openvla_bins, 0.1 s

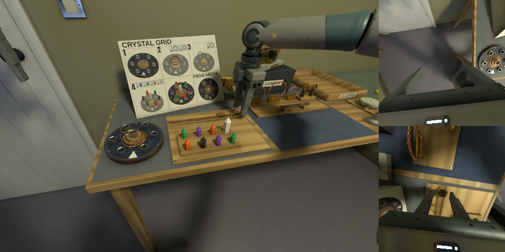R 203 -71 628, 0 79 61, 21 60 -77, 50. L -519 -125 408, 0 79 62, 98 -13 17, 128. Base. Head -12 38. Camera 368, 0 -79 -62

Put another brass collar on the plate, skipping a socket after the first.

127 131 129 128 128 128 100 128 128 128 128 128 128 255 128 128 128 128 128
